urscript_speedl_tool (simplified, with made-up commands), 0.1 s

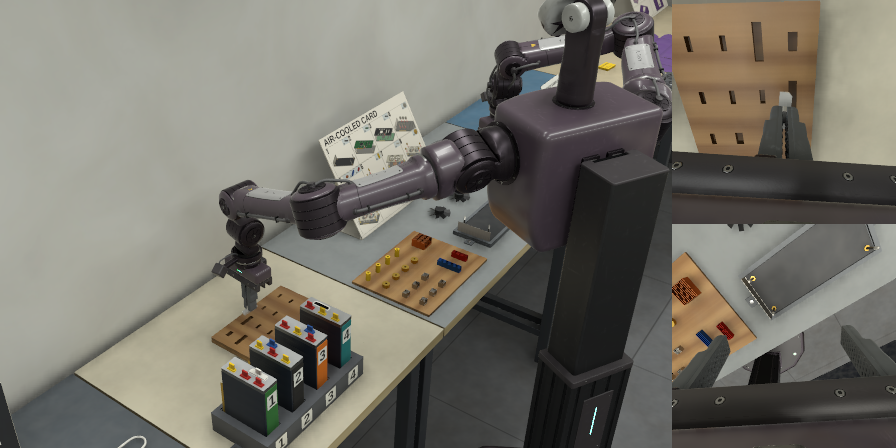R 430 983 1887, 0 100 0, 91 0 42, 110. L -198 1153 1480, 0 100 0, -73 0 68, 3. Base. Camera 1221, 0 53 85, 100 0 0

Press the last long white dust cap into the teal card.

right: speedl(in_tool([-0.005, 0.002, -0.002, 0.00, 0.00, 0.00]), a=5)
right: rq_move(0)
left: speedl(in_tool([-0.029, -0.114, -0.179, -0.01, 0.02, 1.13]), a=5)
left: rq_move(255)
set_base([0.000, 0.000, 0.00])
